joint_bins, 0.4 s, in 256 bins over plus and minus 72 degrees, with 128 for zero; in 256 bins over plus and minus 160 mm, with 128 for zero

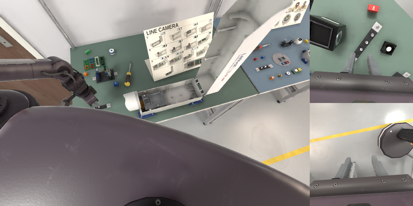R joints 47 134 -96 122 -42 6 49, 107 -540 1047, 0 0 -100, -50 86 0, 50. L joints 71 92 -114 111 -48 -13 80, 276 432 928, 0 0 -100, 40 92 0, 29. Torso joints 907. Base. Head 20 66. Camera 108 20 1595, 38 14 -91, 34 -94 0

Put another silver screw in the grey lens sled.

128 128 128 128 128 128 128 117 120 117 123 117 142 129 128 67 128 128 128 128 128 128
